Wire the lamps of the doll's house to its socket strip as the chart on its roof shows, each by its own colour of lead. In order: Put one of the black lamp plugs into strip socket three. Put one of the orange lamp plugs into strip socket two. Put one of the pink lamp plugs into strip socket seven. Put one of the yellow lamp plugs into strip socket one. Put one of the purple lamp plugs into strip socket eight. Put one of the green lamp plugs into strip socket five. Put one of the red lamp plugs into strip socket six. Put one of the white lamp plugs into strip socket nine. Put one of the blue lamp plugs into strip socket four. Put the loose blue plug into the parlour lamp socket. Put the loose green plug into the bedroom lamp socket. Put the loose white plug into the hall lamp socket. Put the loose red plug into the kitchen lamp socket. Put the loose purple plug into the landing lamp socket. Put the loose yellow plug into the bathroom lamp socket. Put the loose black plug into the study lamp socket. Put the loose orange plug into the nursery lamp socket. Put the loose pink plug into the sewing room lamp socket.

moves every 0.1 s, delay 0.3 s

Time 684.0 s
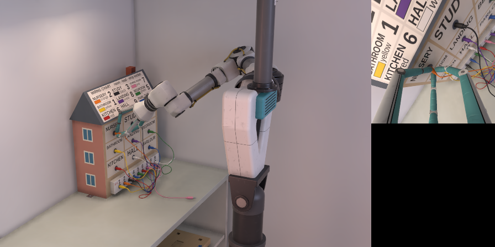C519 R436684756435567535560574469008t500491697i508507699m491507699e563613769

hold
R502500498501500502500t500502499i486496495m515495494
R504502497503501505500t500501500i498499499m503499499e507505500
R507503495505501510500t500499500i501500500m499500500
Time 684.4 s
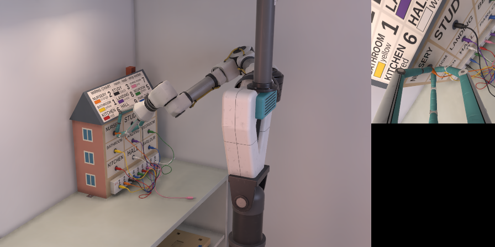C519 R436684756435567535560574469008t500491697i508507699m491507699e563613769

R509504493506501512500t500499500i501501500m499501500
R508503493505501510500t500498500i501502500m499501500
hold
hold
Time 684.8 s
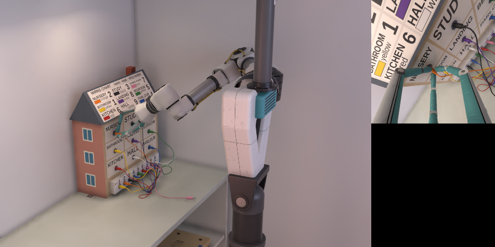C519 R437684756431562537555578471010t500490698i510506699m490507699e564614769

Ri501500500m498501500
Rt500498501i502500500
Ri502500500m498500500
R501499498t500498501i499498500m501498500
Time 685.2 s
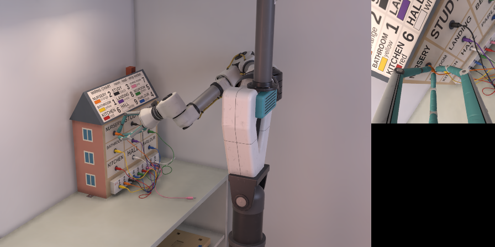C519 R438685755427555541548584474013t500488698i511508699m489507699e566618769

R502500498t500502501i497497500m504497500
Rt500503501
Rt500504500i496498500m504497500
R501499498t500499500i496498500m504497500
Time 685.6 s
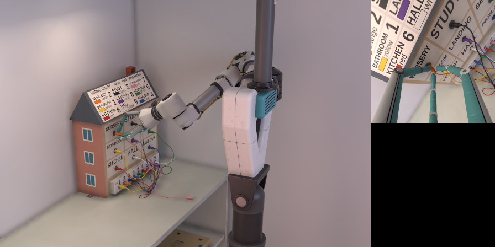C519 R438685755427555540548584474016t500486699i512508699m487508699e566618769

R500498498t500499500i496498500m504498500
R499497499t500503499i498499499m502499499
R498496500t500510497i491495496m510495496
R496497500t500515495i483490492m517490492
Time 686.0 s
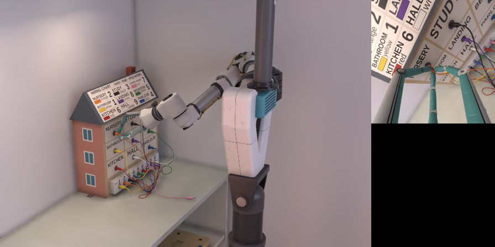C519 R439685754427555541548584474008t500488700i508505699m492504700e566618769

R497497500t500516494i480488490m521488490
hold
hold
Ri480488491
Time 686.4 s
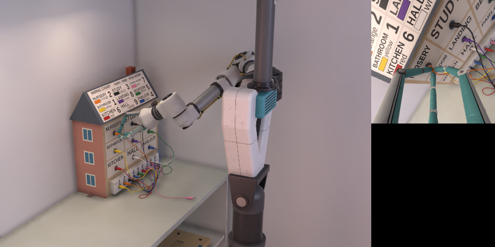C519 R438684755427555540548584474004t500491698i507505699m494505699e566618769

hold
hold
R498498500
R497497500
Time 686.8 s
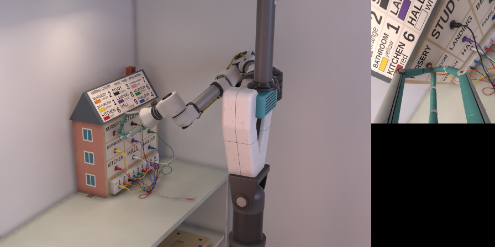C519 R438684755427555540548584474003t500492698i507505699m494505699e565618769

R495496501
R494496502
R493497503
R492497504
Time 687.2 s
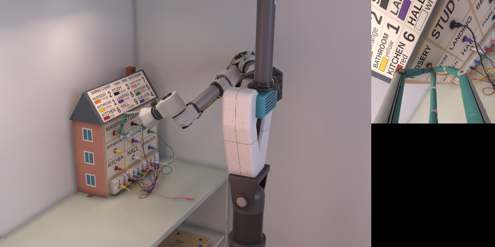C519 R438684755427555540548584474003t500492698i507505699m494505699e565618769

R492497504
R492497503
R497499500
R501500499
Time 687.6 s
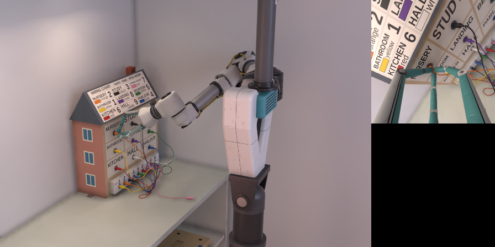C519 R437684755427555540548583473003t500494697i507506699m494506699e565617769

R501501499
hold
hold
hold
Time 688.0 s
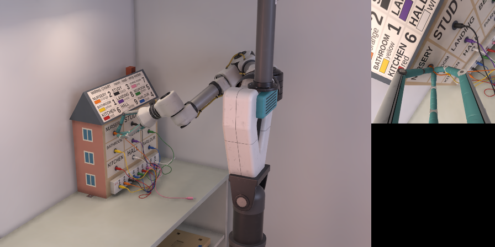C519 R437684755427555540548584474003t500493697i507505699m494505699e564618769

hold
hold
hold
hold
